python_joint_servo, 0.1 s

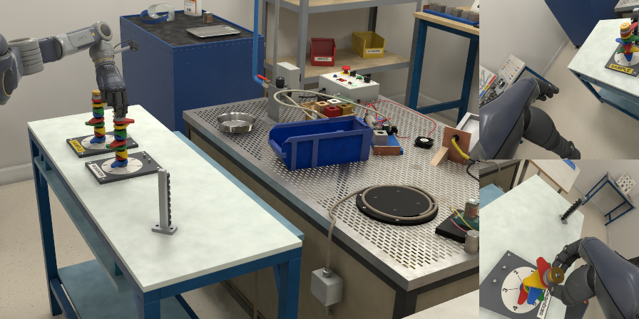R joints 5 85 81 22 -110 -111 123, 545 -432 190, 0 0 -100, -91 -41 1, 22, tips 15 29 124, 24 66 125, 6 65 124, -10 41 56, -22 41 51. L joints 7 105 -81 89 -112 94 -100, 492 -49 341, 0 0 -100, -100 0 0, 96, tips 15 12 123, 21 -106 124, 4 -106 125, -13 -107 122, -28 -104 102. Torso joints 648. Base. Camera -1335 -691 886, 91 -5 -41, -5 -100 2
right.servo_j([0.088, 1.483, 1.417, 0.389, -1.926, -1.935, 2.151])
right.gripper.move(0.022)
right.move_thumb(0.015, 0.029, 0.124)
right.move_index(0.024, 0.066, 0.125)
right.move_middle(0.006, 0.065, 0.124)
right.move_ring(-0.010, 0.041, 0.056)
right.move_little(-0.022, 0.041, 0.051)
left.servo_j([0.116, 1.840, -1.410, 1.554, -1.948, 1.646, -1.737])
left.gripper.move(0.096)
left.move_thumb(0.015, 0.012, 0.123)
left.move_index(0.021, -0.106, 0.124)
left.move_middle(0.004, -0.106, 0.125)
left.move_ring(-0.013, -0.107, 0.122)
left.move_little(-0.028, -0.104, 0.102)
torso.move(0.648)
base.move(0.000, 0.000, 0.000)

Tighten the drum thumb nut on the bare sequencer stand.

right.servo_j([0.082, 1.484, 1.419, 0.408, -1.923, -1.931, 2.144])
right.gripper.move(0.007)
right.move_thumb(0.016, 0.043, 0.120)
right.move_index(0.023, 0.061, 0.123)
right.move_middle(0.006, 0.060, 0.122)
right.move_ring(-0.011, 0.042, 0.056)
right.move_little(-0.022, 0.042, 0.050)
left.servo_j([0.116, 1.840, -1.410, 1.555, -1.947, 1.647, -1.736])
